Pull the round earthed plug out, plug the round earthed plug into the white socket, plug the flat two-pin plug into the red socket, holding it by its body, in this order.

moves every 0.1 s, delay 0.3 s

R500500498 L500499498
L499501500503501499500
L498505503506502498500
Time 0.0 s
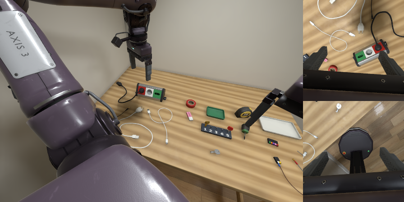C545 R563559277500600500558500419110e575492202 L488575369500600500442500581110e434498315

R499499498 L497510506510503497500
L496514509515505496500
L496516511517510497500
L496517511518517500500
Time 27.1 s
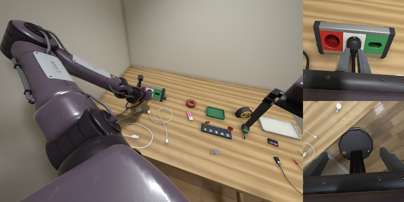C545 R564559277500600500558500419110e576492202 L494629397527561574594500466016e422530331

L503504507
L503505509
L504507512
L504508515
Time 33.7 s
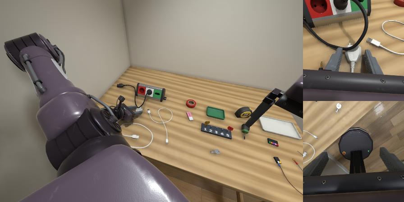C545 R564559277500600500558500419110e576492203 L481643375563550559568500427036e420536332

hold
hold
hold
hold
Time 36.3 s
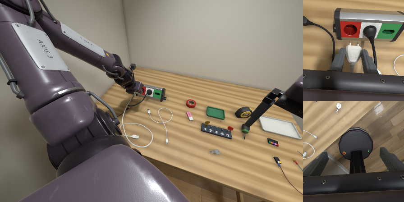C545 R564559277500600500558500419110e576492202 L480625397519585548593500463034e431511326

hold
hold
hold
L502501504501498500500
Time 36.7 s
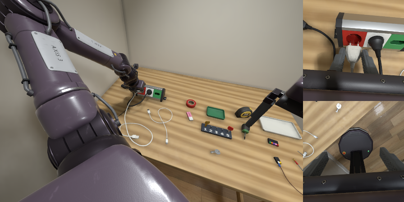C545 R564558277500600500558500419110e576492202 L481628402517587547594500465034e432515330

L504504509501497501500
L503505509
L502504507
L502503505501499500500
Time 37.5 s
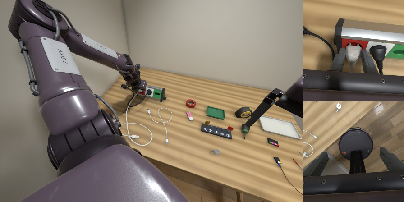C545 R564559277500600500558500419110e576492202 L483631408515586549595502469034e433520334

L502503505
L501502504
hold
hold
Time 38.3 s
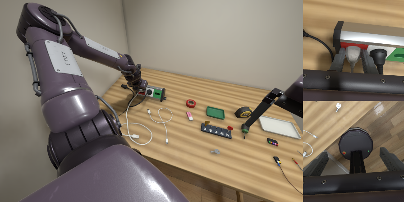C545 R564559277500600500558500419110e576492203 L484632410515586548595501468034e433522336

hold
L500499498501500500500
L499499498504500499500
L499498497507500497500
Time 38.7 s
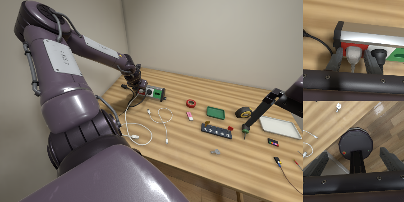C545 R564559277500600500558500419110e576492202 L484632409515587548595501468039e433522335

L498498494509501496500
L498497493512501496500
L498497493513501495500
L498498494512501495500
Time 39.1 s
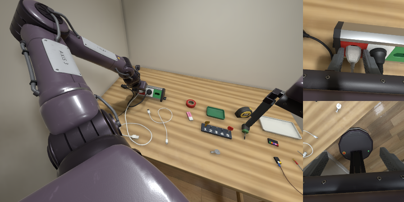C545 R563558277500600500558500419110e576492202 L483632408518581555595501468039e432520333

L498498495509501496500
L499498496506500498500
L499498498504500499500
hold
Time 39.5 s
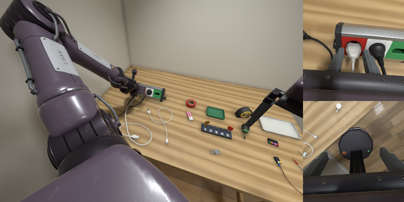C545 R564558277500600500558500419110e576492202 L483631406524569568594500466039e431519332

hold
L500499498500500500484
hold
hold
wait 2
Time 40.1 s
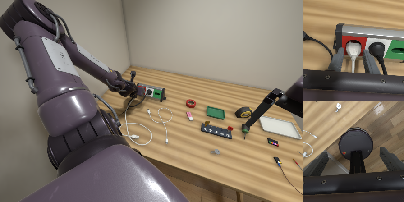C545 R564559277500600500558500419110e576492202 L483631406525567570594500466039e431520332

hold
L499499499
hold
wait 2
L500499499
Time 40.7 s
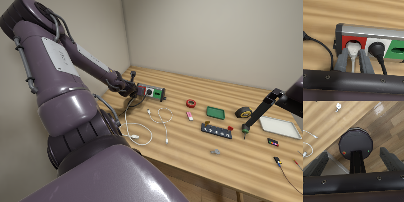C545 R564559277500600500558500419110e576492202 L483631406525567570594500466023e430520332

L501501502
L502502505
L503503508
L503505510
L503506510500500500497
L503506511
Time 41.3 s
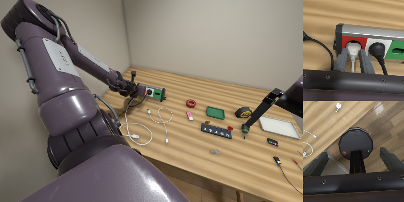C545 R564558277500600500558500419110e576492204 L483632408525567570594500466026e431521334

L503505508
hold
hold
L502504506500500499494
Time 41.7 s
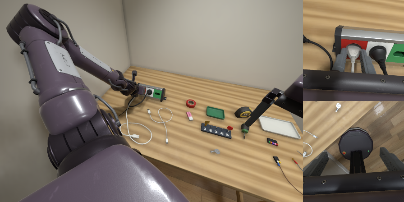C545 R564559278500600500558500419110e576493205 L484632410525567570594500466028e430523336

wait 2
L502502503500500500510
L500499500
L499495495
L498491491501500499513
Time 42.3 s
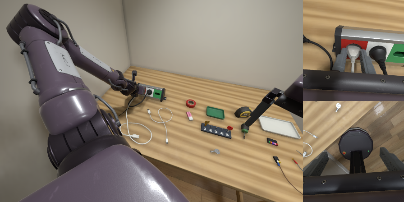C545 R564559278500600500558500419110e576492204 L484632410525567570594500467028e431523335

L497484487
L496479485500500500507
L495473485
L495468484500500500509
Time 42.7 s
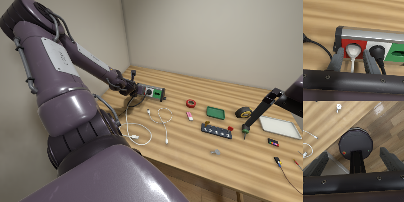C546 R563558277500600500558500419110e576492202 L483629405525567570594500467041e430518331

L495464483
L494464482500500500503e498474468
L495471484e490485471
L496480488e486496479
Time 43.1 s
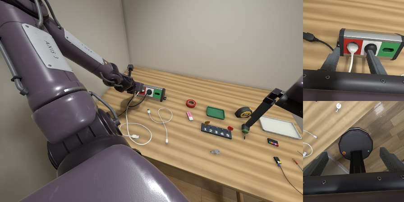C545 R564559277500600500558500419110e576492202 L480615399525567570594500467057e431505320

L497490494e491501490
hold
hold
hold
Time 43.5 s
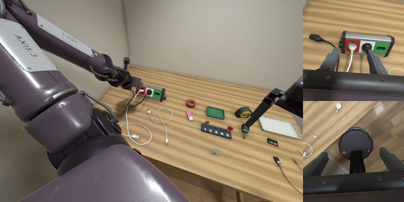C545 R564559277500600500558500419110e576492203 L479606394525567570594500467060e427501311

hold
hold
hold
L500499499
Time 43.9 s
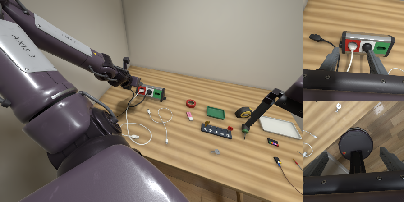C545 R564559277500600500558500419110e576492202 L478606394525567570594500467060e427501310

hold
hold
hold
hold
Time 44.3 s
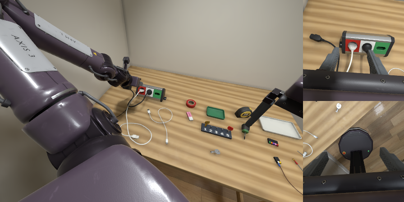C545 R564559277500600500558500419110e576492203 L479606394525567570594500467060e427501310

hold
hold
hold
hold
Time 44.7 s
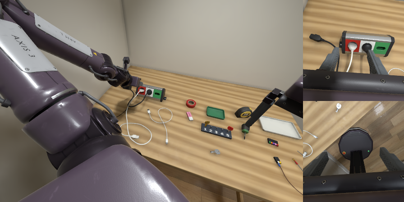C545 R564559277500600500558500419110e576492203 L479606394525567570594500467060e427501310

hold
hold
hold
hold
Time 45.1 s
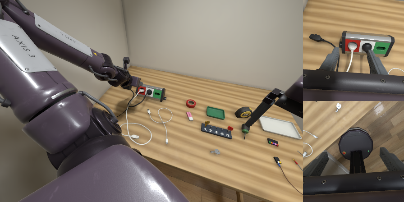C545 R564559277500600500558500419110e576492203 L479606394525567570594500467060e427501310

done
